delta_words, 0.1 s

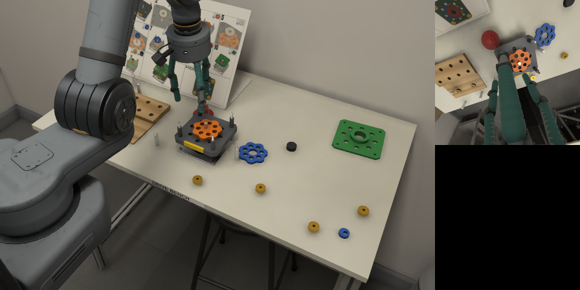R -58 637 853, 5 100 3, 99 -4 -12, 79. Base. Camera 781, 0 69 73, 100 0 0

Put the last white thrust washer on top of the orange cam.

R left 43 up 2 away 42 tipaway 2 cw 3 tipright 3 close 37
